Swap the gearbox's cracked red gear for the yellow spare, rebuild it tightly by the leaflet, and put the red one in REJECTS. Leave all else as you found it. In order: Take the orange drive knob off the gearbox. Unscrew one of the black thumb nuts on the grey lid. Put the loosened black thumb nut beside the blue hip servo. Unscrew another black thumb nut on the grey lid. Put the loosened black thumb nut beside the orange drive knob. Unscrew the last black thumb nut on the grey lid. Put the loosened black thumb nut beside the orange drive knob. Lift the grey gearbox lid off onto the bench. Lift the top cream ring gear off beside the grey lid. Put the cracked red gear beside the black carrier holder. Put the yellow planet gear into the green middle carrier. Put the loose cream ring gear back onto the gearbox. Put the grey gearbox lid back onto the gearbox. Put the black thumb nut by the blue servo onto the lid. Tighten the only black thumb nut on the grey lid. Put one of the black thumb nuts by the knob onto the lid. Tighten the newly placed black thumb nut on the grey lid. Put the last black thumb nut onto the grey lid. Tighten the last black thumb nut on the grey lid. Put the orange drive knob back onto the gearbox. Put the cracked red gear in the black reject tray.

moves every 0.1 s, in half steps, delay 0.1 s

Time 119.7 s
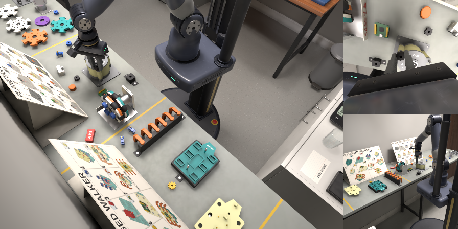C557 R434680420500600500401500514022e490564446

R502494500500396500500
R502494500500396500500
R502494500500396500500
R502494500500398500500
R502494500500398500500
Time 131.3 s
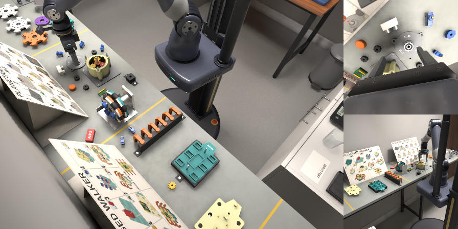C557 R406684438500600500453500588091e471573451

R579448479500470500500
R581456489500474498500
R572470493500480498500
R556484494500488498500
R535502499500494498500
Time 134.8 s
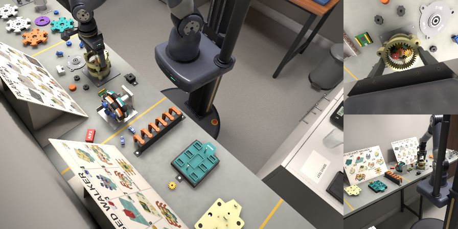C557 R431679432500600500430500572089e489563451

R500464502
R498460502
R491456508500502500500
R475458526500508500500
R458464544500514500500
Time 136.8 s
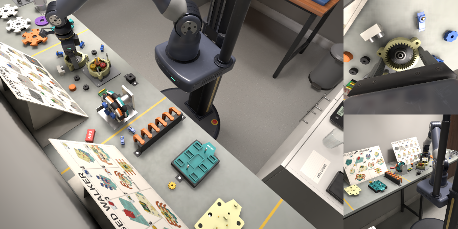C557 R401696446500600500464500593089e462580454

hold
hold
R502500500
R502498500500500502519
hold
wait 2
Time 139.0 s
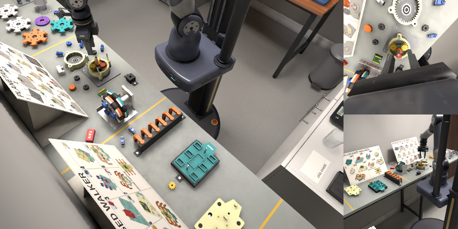C557 R430669433499600500496499600037e494561453

R539512484498508498500
R519518492
R507516496
R502510500
hold
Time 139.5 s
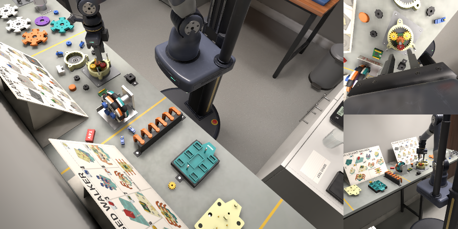C557 R438673430500600500501500600037e499560453

hold
hold
R500508502
R500518502
R502536502
R500550500
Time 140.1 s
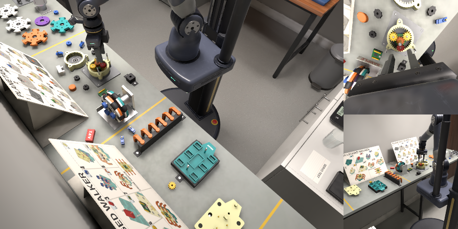C557 R438675430500600500501500600037e497560452

R500550500
R500538502
R502522502
R502510502500500500463
R500504500
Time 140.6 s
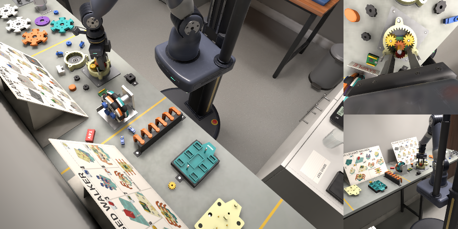C557 R438686430500600500501500600037e489564449

hold
hold
R500498502
R500492502
R500486502
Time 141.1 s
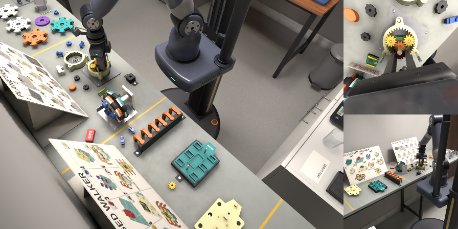C557 R438687430500600500501500600025e489564449

R500478500
R500474500
R502472500
R500472502
R500474502
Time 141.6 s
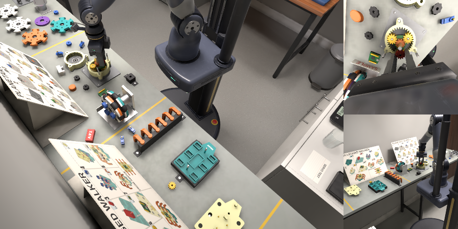C557 R438682430500600500501500600025e493562451

R500474502
R500472500
R502472500
R507478494500498500500
R516490487500494500500
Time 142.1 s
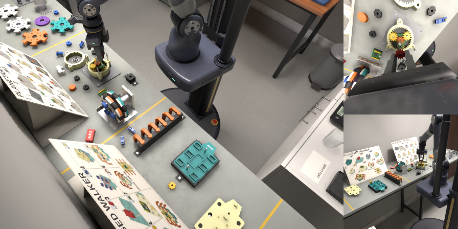C557 R438673430500600500501500600025e498560452

R529514473500482500500
R539538463500468500500
R546558458500456500500
R547568460500448500500
R538568468500452500500
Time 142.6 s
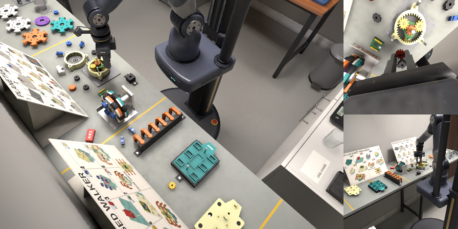C557 R446680422500600500478500598025e498560449

R526560476498462498500
R516552487498472498500
R511546494500482500500
R507536496500492500500
R502522500
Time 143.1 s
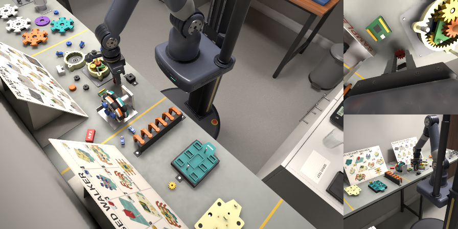C557 R453696416500600500448500585025e489566440

R500512500
hold
R500504500
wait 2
R500502502
R500500502500498500512
hold
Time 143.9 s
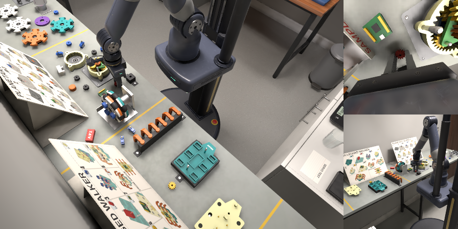C557 R453699416500600500447500585025e487567438

hold
R500498500
hold
R500492502
R500482502
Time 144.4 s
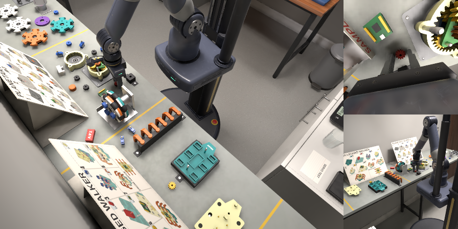C557 R453699416500600500446500584037e487567438

R500470502
R502458500
R508450500
R516444501
R526446499
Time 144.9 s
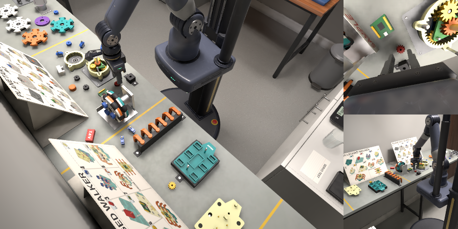C557 R454690416500600500446500584037e495563443

R534448495
R547442488500502500500
R558438482
R568438472
R571442461
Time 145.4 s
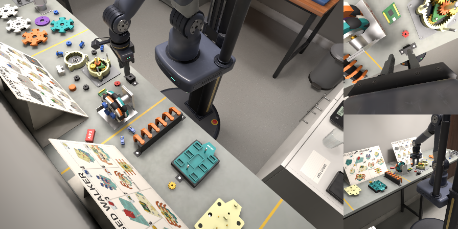C557 R465674413500600500447500585037e512557452

R573446450
R572450442
R567456431
R559462422
R554470417
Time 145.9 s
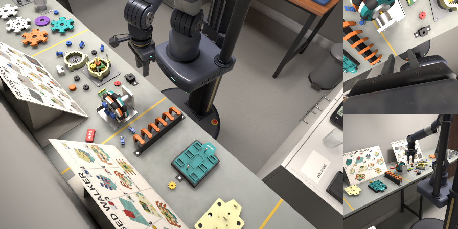C557 R485660399499600500447499585037e522556459

R551474412
R544480407
R539486402500502500500
R534492399
R530498400498500498500
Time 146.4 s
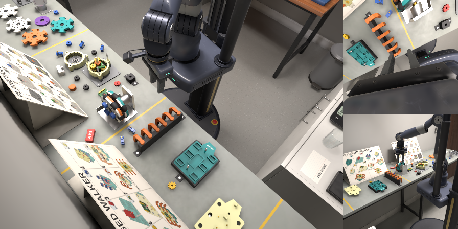C557 R498653374499600501448499585037e520557446

R526502399
R523506397
R519510398
R518514398
R516520401498502500500
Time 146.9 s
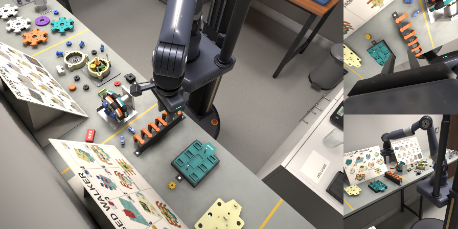C557 R505653346500600501448499585037e518565423

R514526403
R515534405
R513542407
R515552415
R515564427
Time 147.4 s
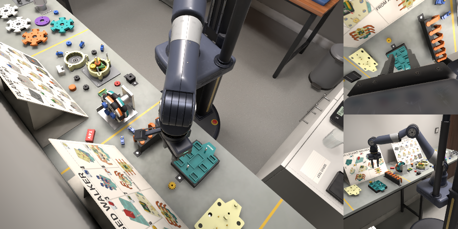C557 R510662318500600501448499586037e518581399

R512574450
R509580474
R504576491
R500570500
R498552502
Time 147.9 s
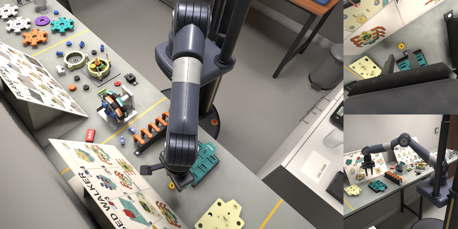C557 R513682306500600500448499586037e518597386

R498534502
R501518504
R500508502
R500500502
hold
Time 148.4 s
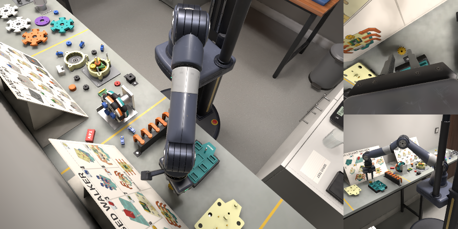C557 R513691306500600500448500586037e518600384

hold
hold
hold
R499498504
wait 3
R501502504
R501508504
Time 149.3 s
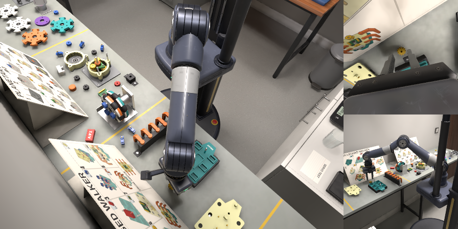C557 R513691306500600500448500586037e518600384

R503520505
R504528507
R502526508
R501520504
R500512502
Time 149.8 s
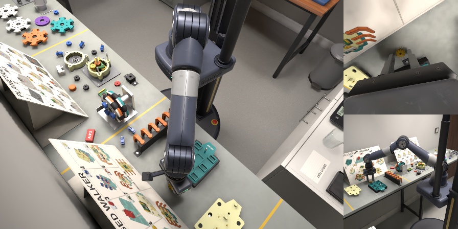C557 R513697307500600500448500586037e518601383

R500504502
hold
R500500502500500500463
hold
hold
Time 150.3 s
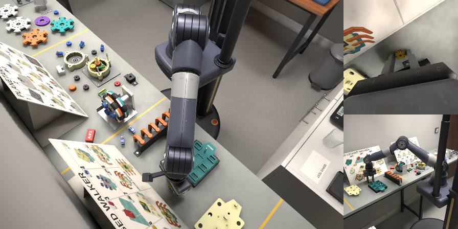C557 R513699307500600500448500586031e518602382

hold
R499494504
R499486504
R500474502
R500462502
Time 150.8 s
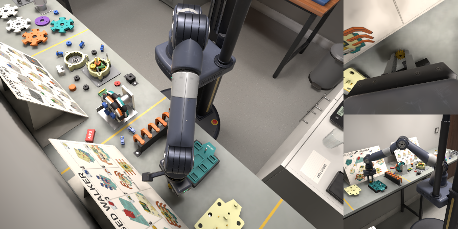C557 R513698307500600500448500586025e518601383

R500454502
R500452502
R500452502
R500454502
R497450505
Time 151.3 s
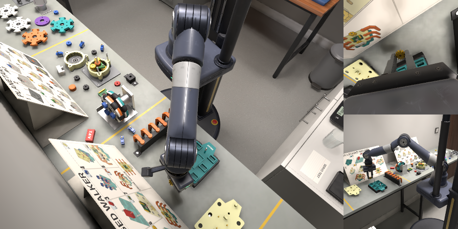C557 R513688307500600500448500586025e519597386

R494446509
R485440526500502500500
R469438549
R455444569500504500500
R447452580502508500500
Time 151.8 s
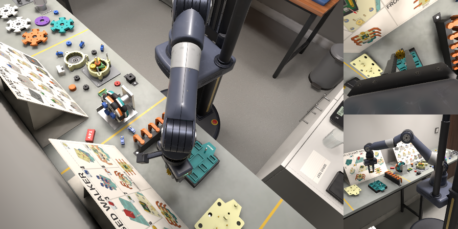C557 R510672313500600500449500586025e517587393

R444462585502510500500
R443468590500512500500
R442472592500514500500
R442476592502514500500
R441478590502514500500
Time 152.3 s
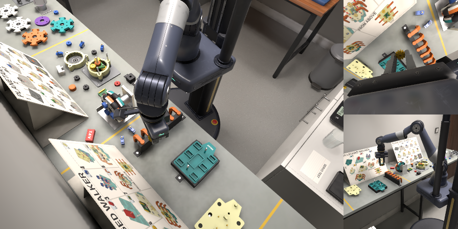C557 R496662333500600499457501590025e512571413

R441482590500514500500
R442484592500514502500
R442486592502514502500
R440488592502512500500
R440490592500512500500
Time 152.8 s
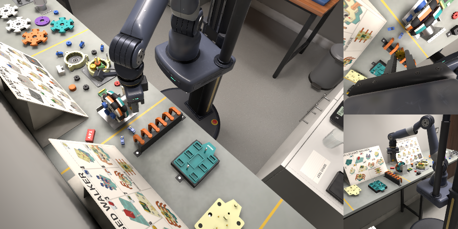C557 R478657361500600500471500596025e510563430

R440492592500514500500
R440494592502514502500
R440496592502514502500
R440498592500514500500
R440500592500514500500
